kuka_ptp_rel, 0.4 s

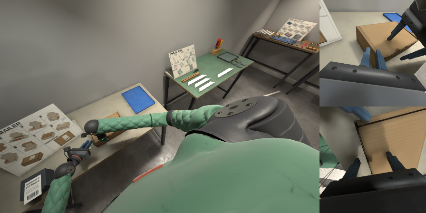R joints 33 17 -64 104 26 -98 -23, 622 87 81, 21 0 -98, 98 -1 21, 76. L joints -9 33 -18 115 49 -30 -23, 633 192 92, 71 -57 -41, -63 -78 0, 16. Torso joints 933. Base. Camera 117 -43 845, 49 -38 -79, -60 -80 0

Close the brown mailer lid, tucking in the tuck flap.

R: PTP_REL {A1 0.55, A2 0.13, A3 0.74, A4 1.83, A5 0.82, A6 -1.75, A7 0.28}
R: GRIP(76.2)
L: PTP_REL {A1 -2.46, A2 1.30, A3 2.97, A4 4.63, A5 -3.49, A6 -2.10, A7 1.09}
L: GRIP(28.6)
